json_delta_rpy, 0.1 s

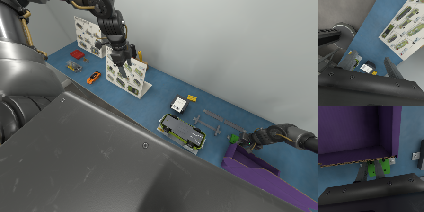R 476 -406 850, 0 1 -100, 11 99 0, 20. L 431 382 1220, 0 0 -100, 95 30 0, 80. Base. Camera 109 30 1617, 44 22 -87, 45 -89 0

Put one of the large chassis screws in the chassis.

{"right": {"grip": 0.00}}
